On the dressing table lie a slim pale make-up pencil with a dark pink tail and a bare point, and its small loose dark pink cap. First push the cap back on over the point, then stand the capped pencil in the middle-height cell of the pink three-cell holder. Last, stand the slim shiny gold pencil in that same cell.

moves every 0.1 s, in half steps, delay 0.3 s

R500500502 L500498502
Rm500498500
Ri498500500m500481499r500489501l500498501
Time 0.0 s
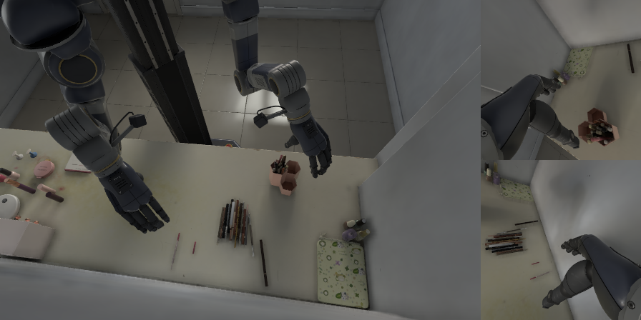C563 R435638295500600500561500421096t515488623i521606624m504606625r487607622l472604602e385649345 L532652330500600500439500579096t515512623i521394624m504394625r487393622l472396602e496651406

R498498502i496500500m500456485r500458494l502476507 L498500502
Ri495500500m502444462r502436467l506446496
Rm502458456r503448447l507438468
Ri498500500m502481468r502475456l504462454
Rr501496479l502488462
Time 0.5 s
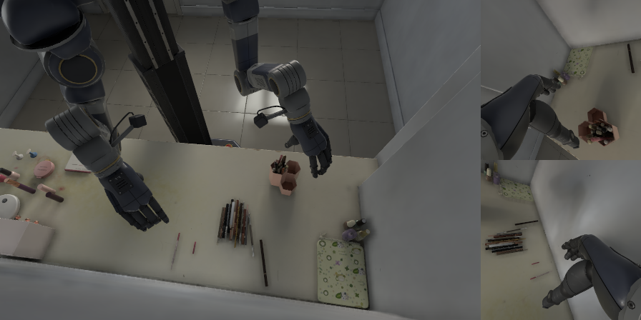C563 R434638295500600500561500421086t515488623i518605624m504573618r487578620l473590608e385649345 L532652330500600500438500579096t515512623i521394624m504394625r487393622l472396602e496651406

Rm500499494l500500484
Rm500500495r500501495l501500495
Rl500500498 Lm500502500
Rr500500498 Li498500500m500519499r500511501l500502501
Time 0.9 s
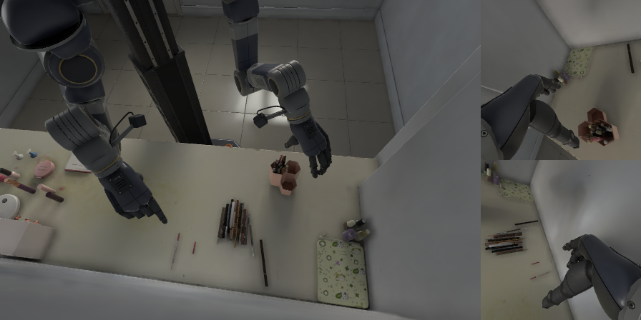C563 R434638295500600500561500421071t515488623i516605624m506543578r490539571l478539563e385649345 L532652330500600500438500579096t515512623i521394624m504394625r487393622l472396602e496651406

Rr500500499 Li496500500m500544485r500542494l502524507
Li495500500m501556462r502564467l506554496
Rr500501499 Lm502542456r503552448l507562468
Li498500500m502519468r502525456l504538454
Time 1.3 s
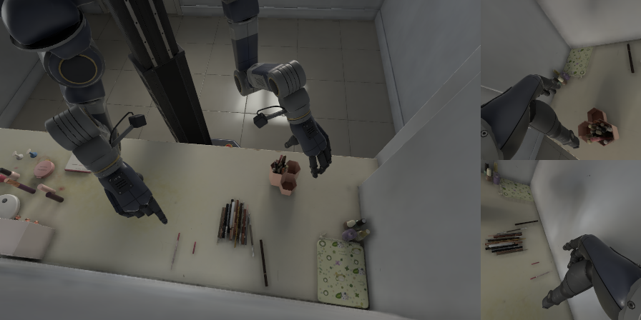C563 R434638295500600500561500421071t515488623i516605624m506543574r490540567l478539560e385649345 L532652330500600500438500579096t515512623i520394624m504405625r487400622l472397603e496651406

Lm501504487l502512462
Lm501501494r500500495l500500484
Rt500501500i500499500 Lt500499500i500501500m500500495r500499495l501500494
R500504498500506500500t500509501i500491501 L500494502t500491501i499509501
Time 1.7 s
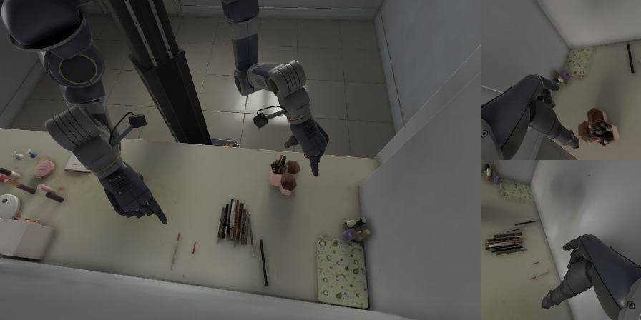C563 R434638295500600500561500421071t515488623i516605624m506543574r490540566l478539560e385649345 L532652330500600500438500579071t515512623i516396624m506456580r490461572l478462570e496651406

R501512492502514498500t500511501i500488501 L500486502t500487501i500512501
R502518484505524495500t500514500i499484496 L500474502t500486500i500515496
R502522473507536495500t500512494i499486489 L500460502t500488494i500514490
R502524469509544495500t500513487i501486483 L498452502t500487486i501514483
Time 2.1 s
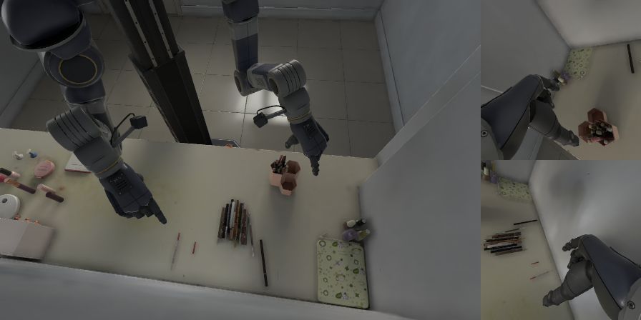C563 R435639294500600500559500419063t515493624i516599625m506543574r490540566l478539560e385649346 L532652330500600500438500579063t515507624i515401625m506457574r490460567l479461559e496651406

R502522469509546495500t500512484i501489487 L498450502t501489484i501511487
R502522473505546495500t501510487i502490493 L498458502t501490488i501510493
R499522480504546497500t501513493i501490498 L500470502t501488494i501510498
R498524488504546499500i501495500e508502499 L500484502t501490498
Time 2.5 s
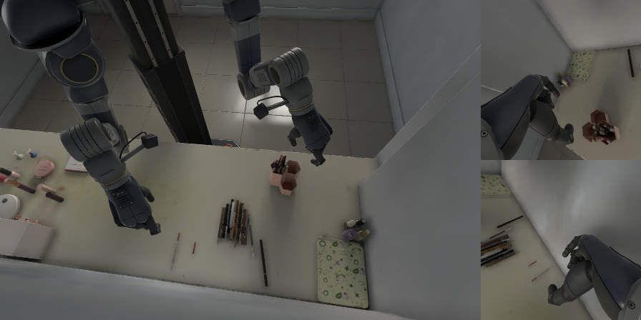C563 R435644288505600507534504406036t515510616i516579611m506543574r490540566l478539560e389650347 L532643330500600500438500579035t516489615i516421612m506457574r490460567l479461559e499649400

R497528492504548499500t501510499i500495500 Lt501490499i501505500
R496532497502548500500t500501500i500499500 Lt500498500i500501500
R496534501500546500500t500502499i501493497m500500498r500500498l501501498 Lt500500499i501505498m500500499r500500498l500500499
R495536505498546500500t500500501i500497500m500500501r500500499l501500500 Lt500502500i500503500m500500501r500500499l500500501
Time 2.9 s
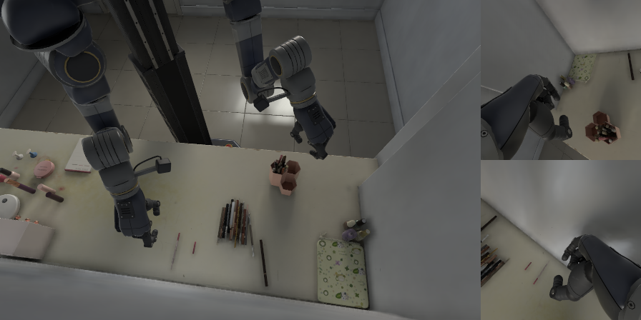C563 R436649284509599508503508400019t516522606i517569607m506543574r490540566l478539560e392651347 L532637330500600500438500579019t517478607i517431608m506457574r490460567l479461559e502647395

R495538507496546503500t501502501m500500501r500500501 Lt500498500l500500501
R495540509496548503500t500503499i500497500m500500501r500500501l500500501 Lt500498500i500501501m500500501l500500501
R495540507494548501500t501510496i502490496m500500497r500500497l500500498 Lt500491497i501508497m500500498r500499498l500499498
R493540505492546501500t500502499i500498499m500501500r500500499l500500499 Lt500498500i500499500m500500499r500500501l501500500
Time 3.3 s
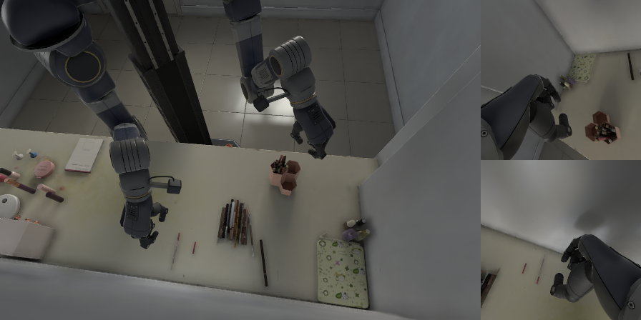C563 R435658284512599504463508408012t517526606i518565607m506543574r490540565l479539559e401652356 L532637330500600500438500579014t517475606i518435607m506457574r490460566l479461559e502647395

R495540505492546501500t500498501i499504501r500500501l500500501 L498498502i499498500r500500501
R496538503492548501500r500500502 Lm500500501l500500501
R496536501492546499500m500500501l500500501 Li500499501
R498534498490546499500i500501501
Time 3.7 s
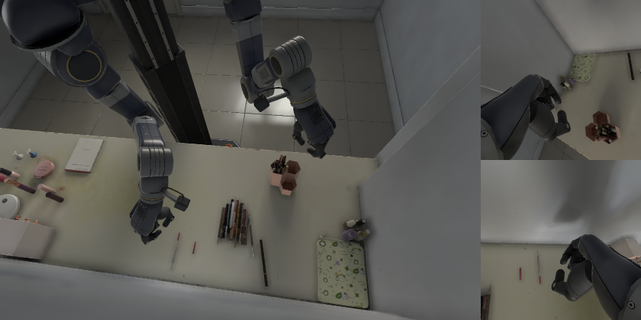C563 R434667284511599495432504427004t517532605i518560606m506543573r490540565l479539558e412651368 L532638330500600500438500579007t517469605i518438607m506457573r490460565l479461559e502647395

R500532498490544497500
R500526498492536497500
R500520498496524499500
R500512498498512500500
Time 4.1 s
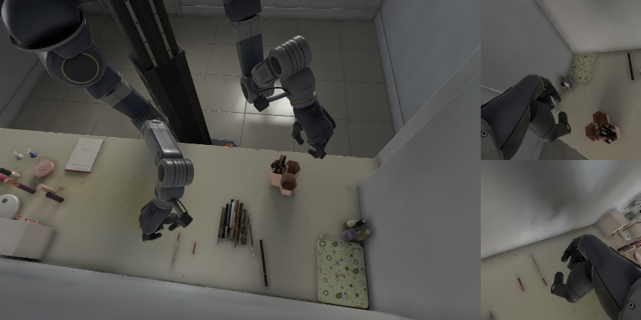C563 R433675283508598484411500455011t517528606i518566608m506544574r490540566l479539560e415650368 L532637330500600500438500579010t517471607i518435608m506457574r490460566l478461560e502647395

hold
R498502502
hold
hold
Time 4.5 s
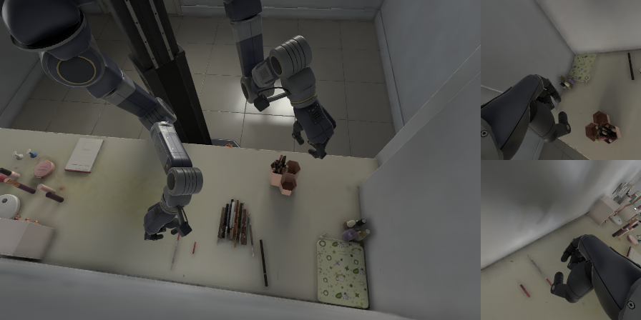C563 R434679282506598480405500469011t517528606i518566608m506544574r490540566l479539560e422649369 L532637330500600500438500579010t517471607i518435608m506457574r490460566l478461560e502647395

hold
hold
R499498504 L498498502
hold
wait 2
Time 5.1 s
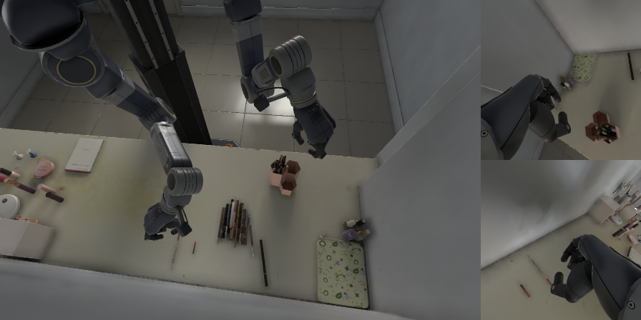C563 R433679282506598480405500469011t517528606i518566608m506544574r490540566l479539560e422649369 L532637330500600500438500579010t517471607i518435608m506457574r490460566l478461560e502647395

R498504502 L498504502
R498518502e498518498 L498518502e500518502
R498536502e498536498 L498534502e500536500
R498546502e498544500 L500546502e498544502
R498548500e498542500 L500548500e497544506
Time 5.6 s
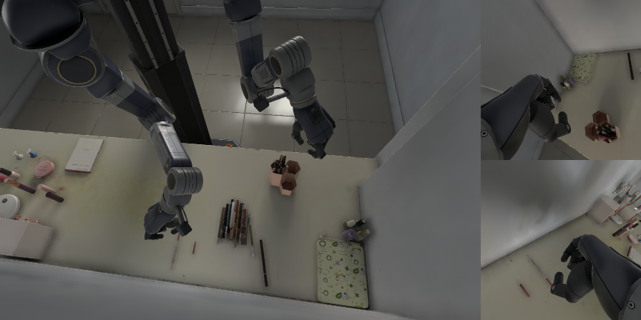C563 R433680283506598480405500469011t517528606i518566608m506544574r490540566l479539560e421649369 L532638330500600500438500579010t517471607i518435608m506457574r490460566l478461560e501647395

R498542500e500540500 L498544502e499542504
R498532502e504540499 L498534502e501538496
R498520502e506534501 L498518502e506530487
R498506502
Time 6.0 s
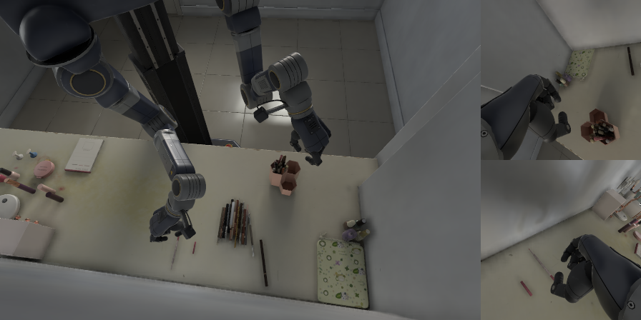C563 R433690283506598480405500469011t517528606i518566608m506544574r490540566l479539560e420658369 L532649330500600500438500579010t517471607i518435608m506457574r490460566l478461560e501656396

hold
hold
hold
hold
